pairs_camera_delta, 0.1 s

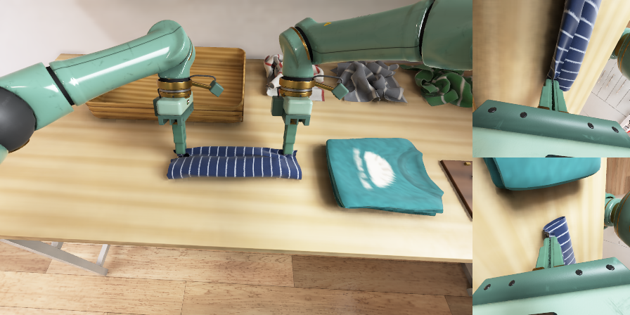R 118 -22 526, -2 88 47, -5 46 -88, 2. L -128 -23 535, -2 89 46, -4 46 -89, 2. Base. Head 3 54. Camera 1238, 0 -58 -81

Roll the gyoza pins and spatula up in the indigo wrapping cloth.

R: position x=+0 y=+1 z=+3 rotation rx=-0.4 ry=+0.0 rz=+0.0 grip=-2 | L: position x=+0 y=+2 z=+5 rotation rx=-0.4 ry=-0.2 rz=+0.3 grip=-2 | base forward=+0 left=+0 turn_left=+0.0
